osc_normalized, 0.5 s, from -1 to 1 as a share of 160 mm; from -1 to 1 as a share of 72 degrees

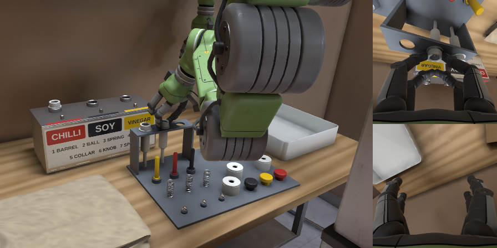R 717 -233 257, 0 0 -100, 39 92 0, 126, tips 18 -74 147, 18 74 147, -18 74 147, -18 -74 147. L 483 84 156, 50 13 -85, -25 97 0, 22, tips 18 18 147, 18 -20 146, -18 -6 142, -18 5 142. Base. Camera -247 537 501, 74 -55 -39, -57 -82 6

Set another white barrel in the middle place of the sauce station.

[0.000, 0.000, 0.000, 0.000, 0.000, 0.000, -1.00, 0.000, 0.000, 0.000, 0.000, 0.000, 0.000, 0.000, 0.000, 0.000, 0.000, 0.000, 0.000, -0.001, -0.001, 0.336, 0.000, 0.000, 0.000, 0.88, 0.000, 0.000, 0.000, 0.000, 0.000, 0.000, 0.000, 0.000, 0.000, 0.000, 0.000, 0.000, 0.000, 0.000, 0.000]
